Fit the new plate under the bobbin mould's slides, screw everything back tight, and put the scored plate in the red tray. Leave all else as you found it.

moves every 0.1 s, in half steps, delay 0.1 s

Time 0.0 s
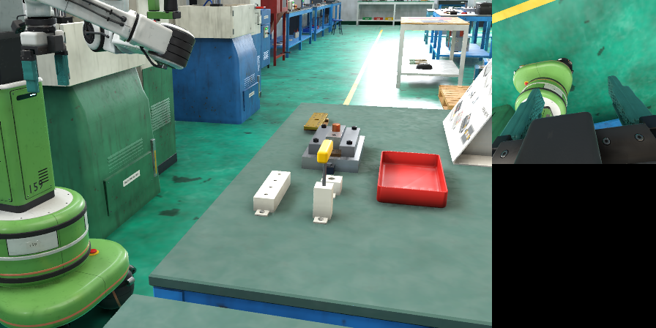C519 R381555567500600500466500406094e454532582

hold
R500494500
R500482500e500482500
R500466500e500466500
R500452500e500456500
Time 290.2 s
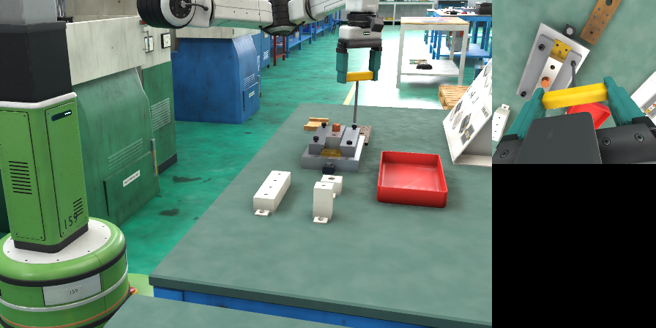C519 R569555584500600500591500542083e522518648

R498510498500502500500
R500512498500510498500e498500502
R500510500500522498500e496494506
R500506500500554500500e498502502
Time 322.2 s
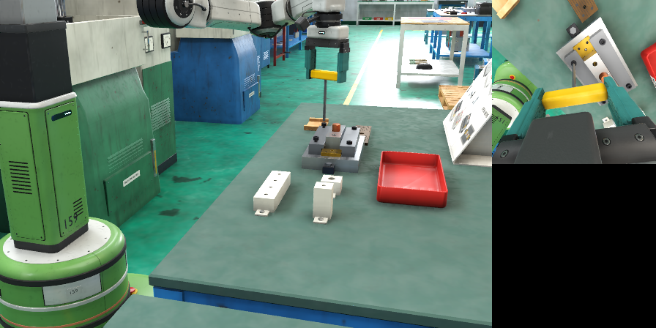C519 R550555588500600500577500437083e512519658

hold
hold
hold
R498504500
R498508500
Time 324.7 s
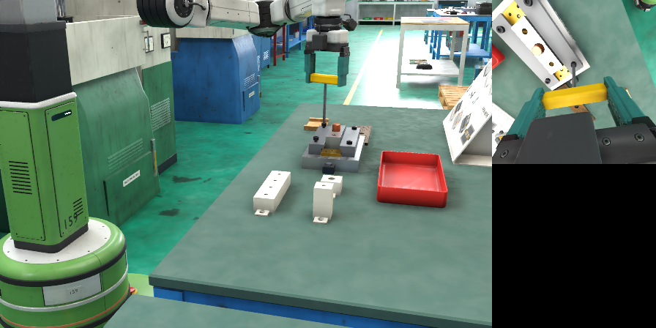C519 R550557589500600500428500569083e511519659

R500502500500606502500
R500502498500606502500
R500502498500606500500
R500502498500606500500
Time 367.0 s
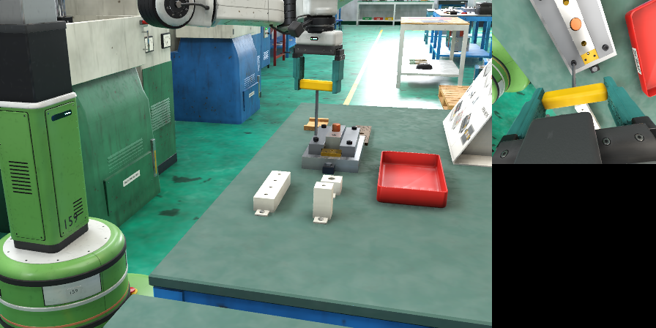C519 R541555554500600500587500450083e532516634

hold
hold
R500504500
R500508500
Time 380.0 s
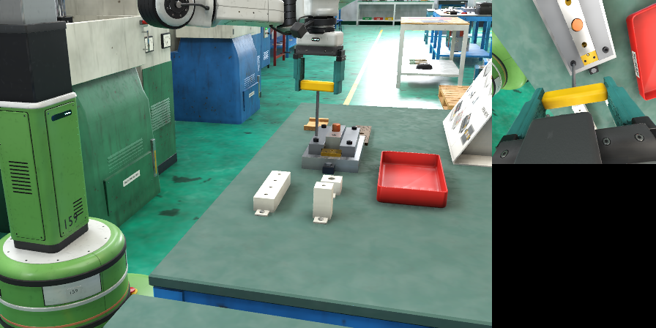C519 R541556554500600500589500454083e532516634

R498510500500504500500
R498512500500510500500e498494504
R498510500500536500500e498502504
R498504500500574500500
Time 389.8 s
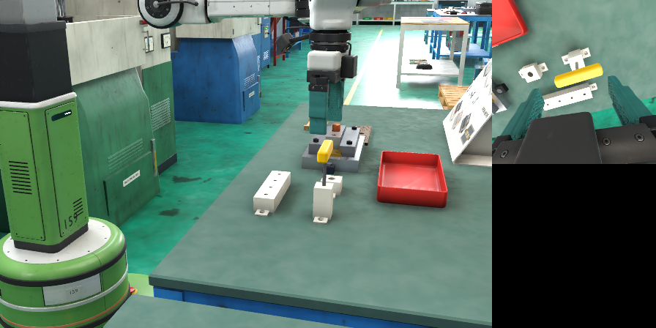C519 R537558480500600500462500408094e541506562

R529484588500534500500e515492588
R530510599500530500500e514506598
R530522603502528500500e508520600
R530524603502526500500e502518598
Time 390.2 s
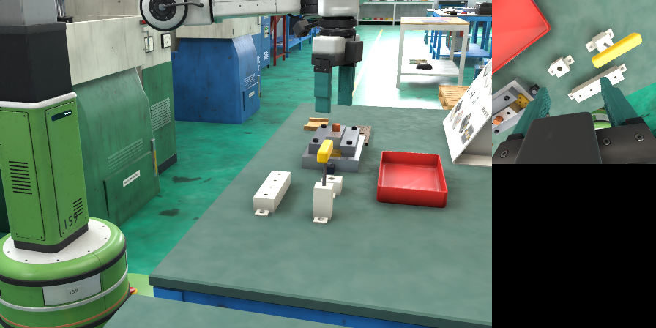C519 R543553498500600499440500420074e544505580

R530532603502526502500e496518600
R530528603500526502500
R530526601500526500500
R530526601500526500500
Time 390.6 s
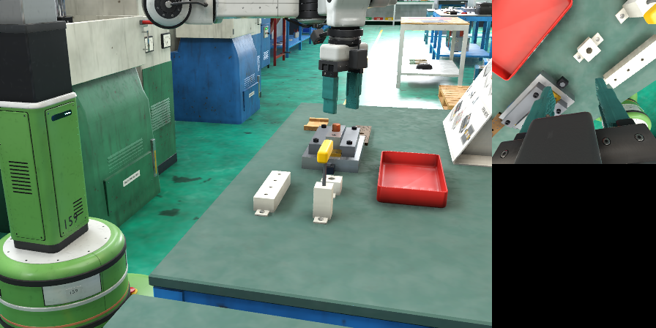C519 R550559520500600500425499433060e543509602

R530528601502528500500e472514594
R530528603502528500500e469510589
R528528602502526500500
R530528603500526500500
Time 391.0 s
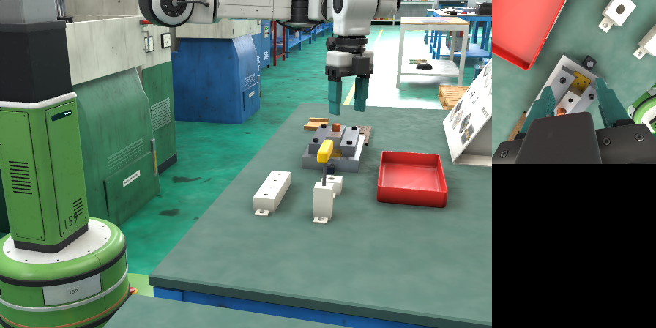C519 R557566545500600500412500452060e538512622

R530524601500526500500
R530526601500526500500
R530528601500526500500
R530528603502528500500
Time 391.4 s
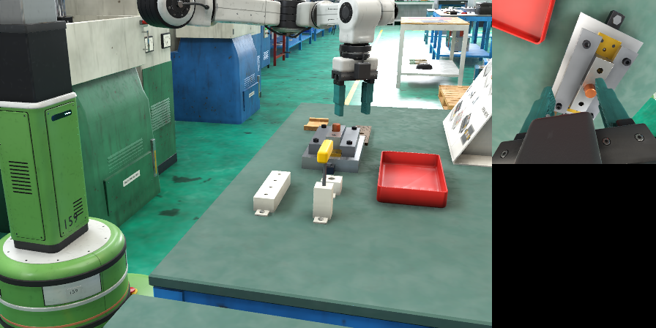C519 R563571564500600499405499468060e529517639

R530526603502528500500
R530526601500526500500e457508547
R530528601500526498500e459502543
R530528601500528498500
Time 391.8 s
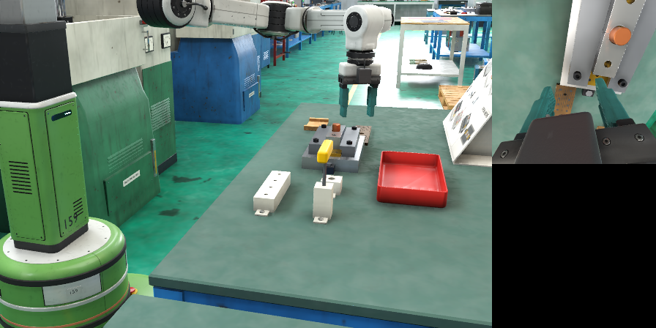C519 R571578589499600499400499490060e519520651

R530526603500528500500
R530528601502526500500
R526536590502526500500
R521544574500526500500
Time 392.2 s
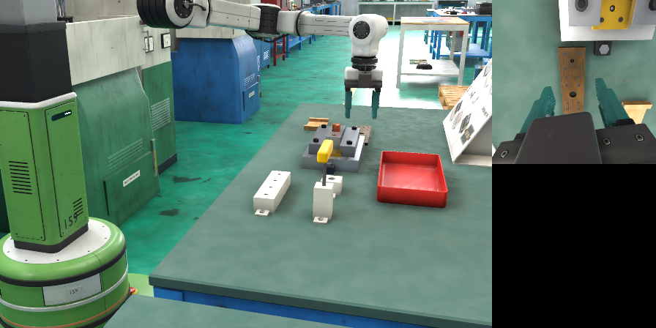C519 R578584610499600500401499510060e512522658

R513548546500522498500
R506542522500516498500
R502526504
hold
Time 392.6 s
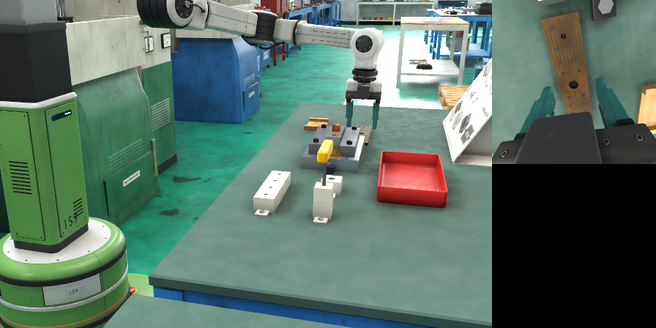C519 R580594619500600499403500525060e509527659

hold
R500498500
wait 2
R500508500
R500518500
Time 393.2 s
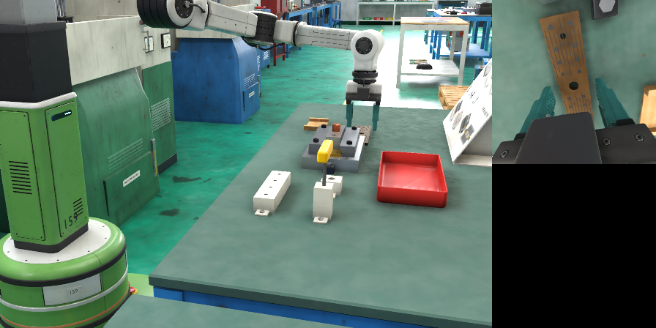C519 R581594619500600500403500525060e509527659

R500522500
R500520498
R500512498
hold
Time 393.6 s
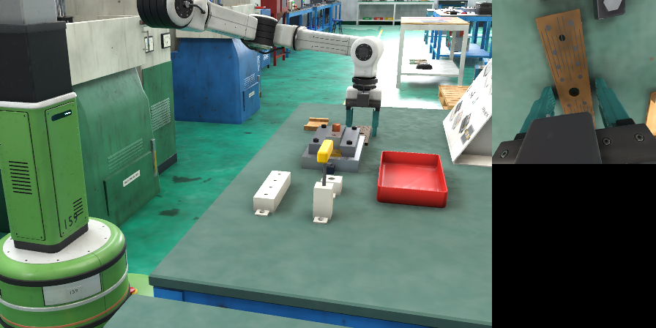C519 R581599619500600500403500525060e509530658

hold
R500498502500500500460
R500500502500500500460
R500500500500500500460
hold
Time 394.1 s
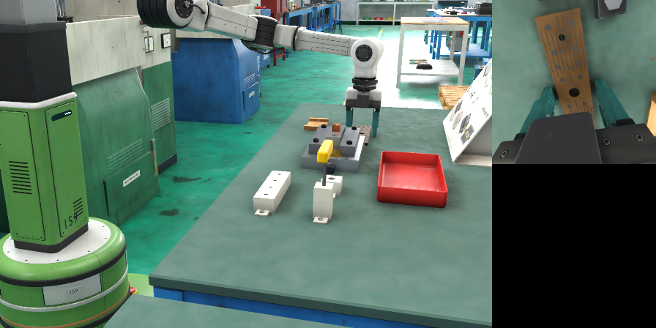C519 R581599619500600500403500525060e509530658

hold
R500498500500500500460
R500498500500500500460
R500498500500500500490
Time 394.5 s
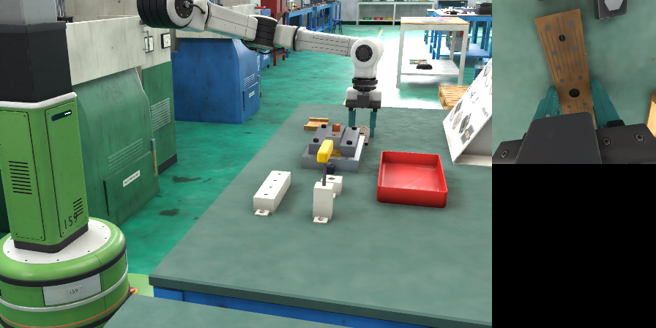C519 R581599619500600500403500525046e509530658

R500498500500500500490
R500498500500500500490
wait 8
R500486500
R500474498
R500456498
R500444500
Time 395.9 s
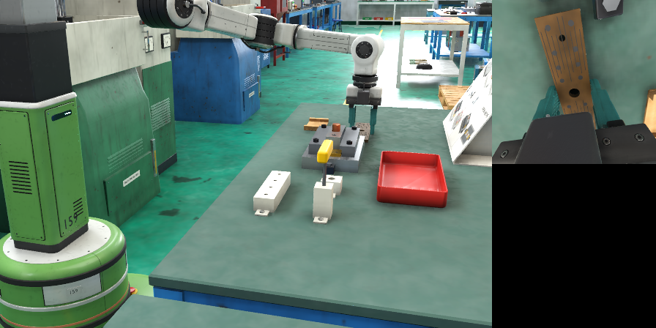C519 R581596619500600500403500525046e509529658

R500440500
R500448500
R498468500
Re500488502
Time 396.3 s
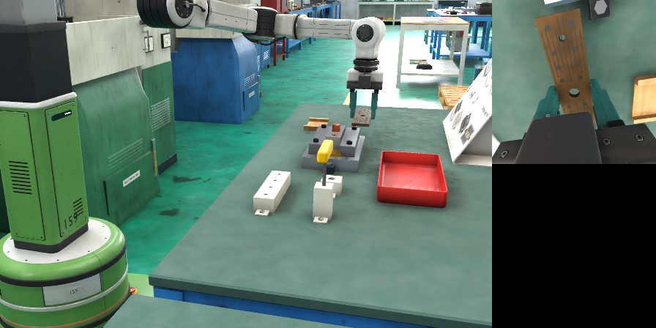C519 R581585619500600500403500525046e509524660

hold
hold
hold
hold
R502482486
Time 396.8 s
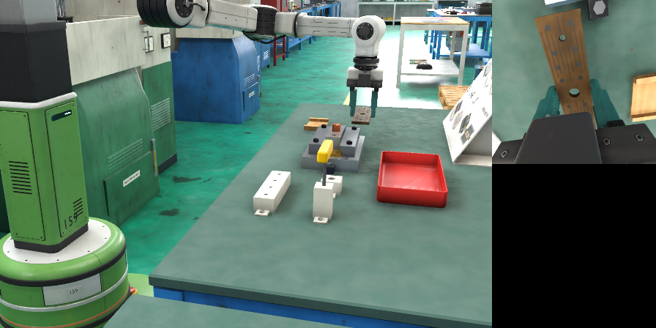C519 R581585619500600500403500525046e509523660

R503470468
R505474438
R507490414e543496463
R510498394e551494453
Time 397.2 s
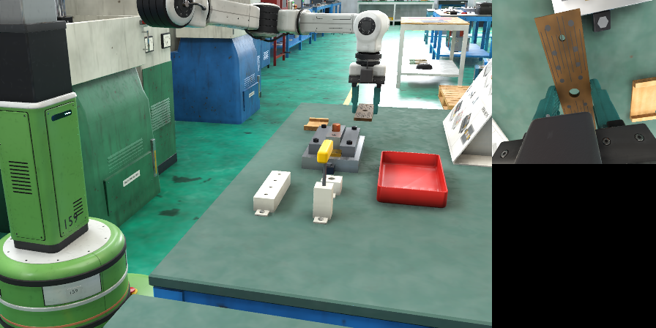C519 R581581612500600500403500525046e512521657

R508496390
R508496390
R510496390
R510498390
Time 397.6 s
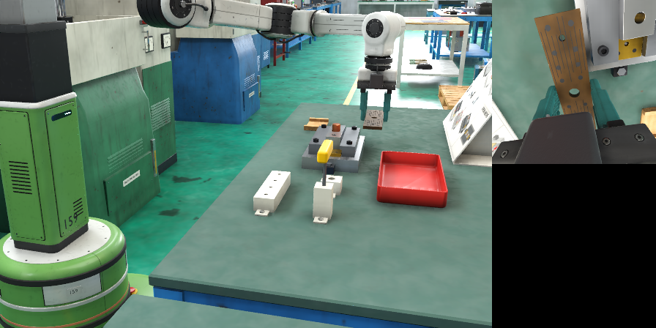C519 R583581592500600500403500525046e523521646

R510496390e549496425
R510496390e545492423
R510496390e541494419
R508496390e539498411
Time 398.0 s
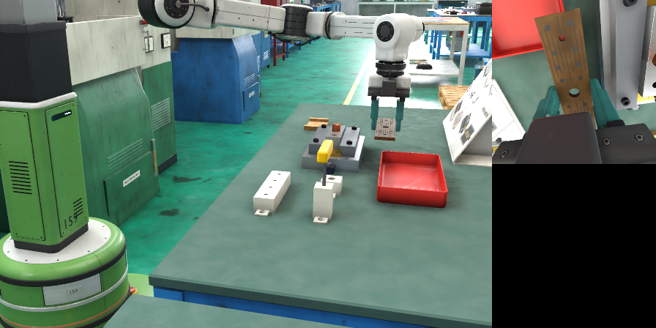C519 R585582568500600500403500525046e534521629

R508496390e533496411
R510496390
R510496392
R508500396
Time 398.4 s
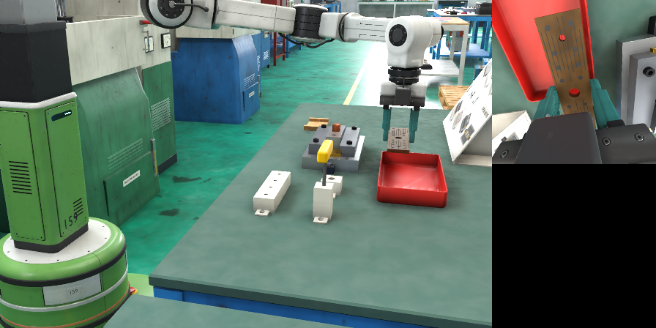C519 R587582544499600500403500525046e541521609

R508506408
R505514440
R502522472
R502520492e500504488
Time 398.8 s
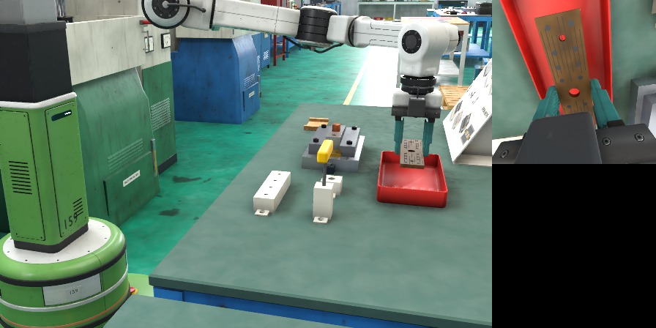C519 R588584522500600500403500525046e543522591

R500510496
hold
hold
hold
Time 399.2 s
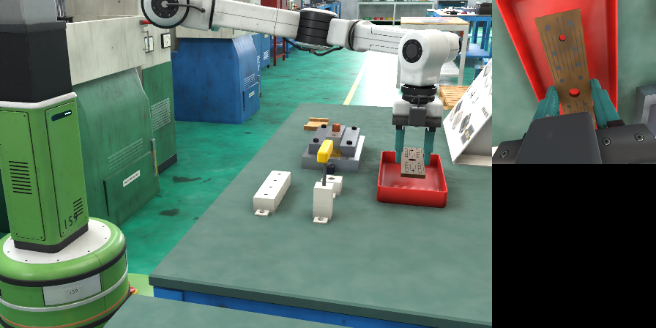C519 R588587521500600500403500525046e543523589

R500496512
R500498520
R500504516
R500512506
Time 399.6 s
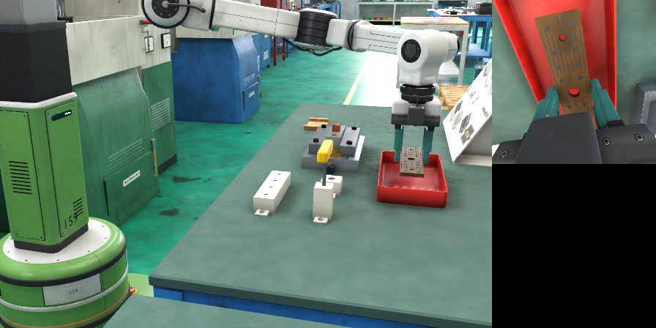C519 R588588523500600500403500525046e543523592

R500516500
R500516500
R500516500
R500514500
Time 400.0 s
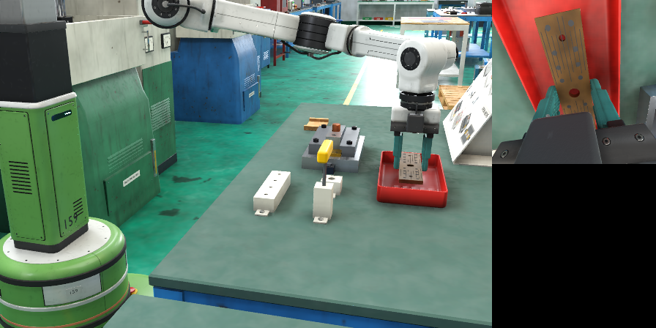C519 R588592523500600500403500525046e542526592

R500514500
R498514500
R498516500
R500514500
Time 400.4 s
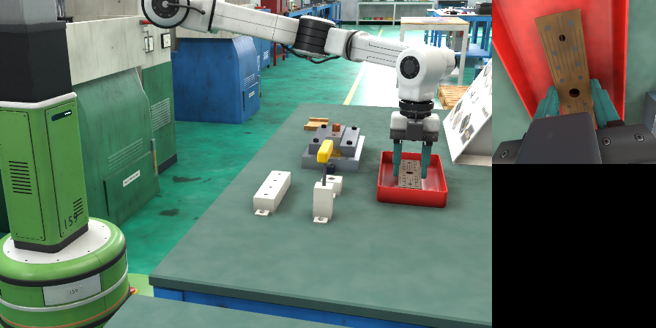C519 R588596523500600500403500525046e542528591

R500506500
hold
hold
R500500502500500500514
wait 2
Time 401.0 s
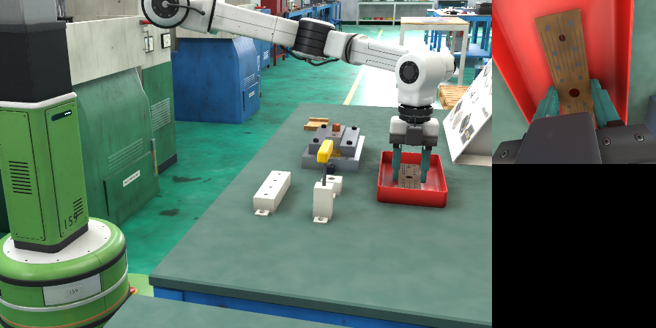C519 R588598523500600500403500525046e542529591

hold
hold
hold
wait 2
R500478500
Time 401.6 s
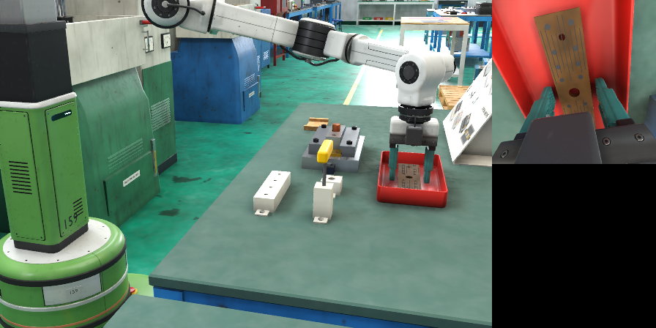C519 R589598524500600500403500525060e542529591

R498454500e506472508
R494430500e508456514
R486418502502500500534
R472414508
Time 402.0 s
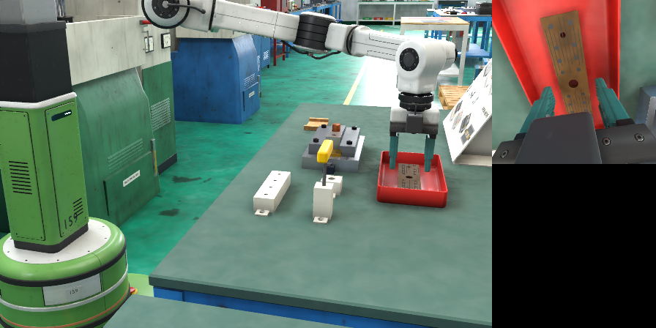C519 R588590524500600500403500525060e543524593

R458422511
R460440511
R470458505
R484478502
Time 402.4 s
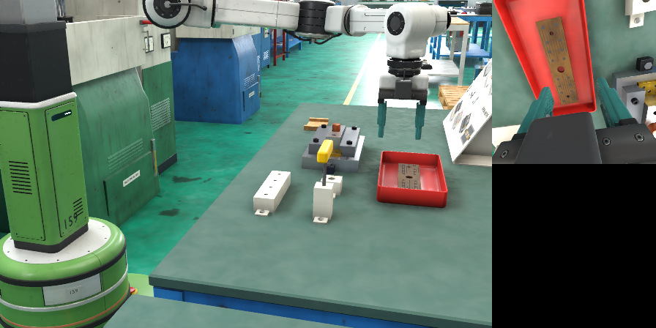C519 R581573526501600500403500525069e543517599

R494492502
hold
hold
hold
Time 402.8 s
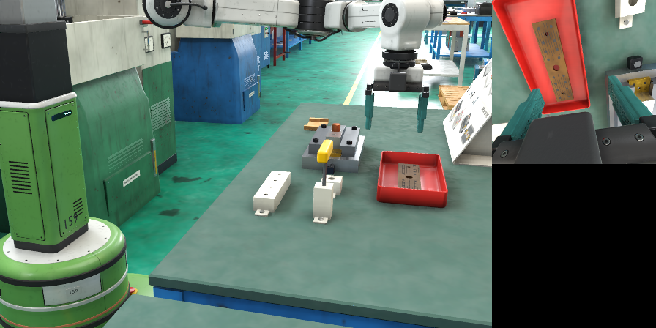C519 R579571526500600500403500525094e543516600

hold
hold
hold
hold
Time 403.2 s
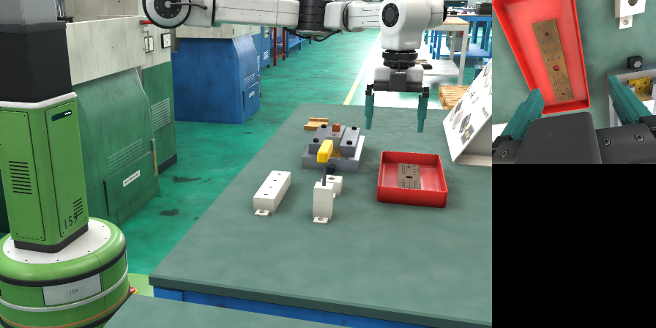C519 R579571526500600500403500525094e543516600

hold
hold
hold
hold
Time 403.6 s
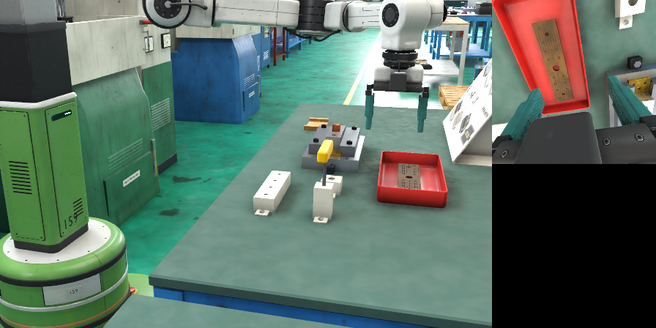C519 R579571526500600500403500525094e543516600

done
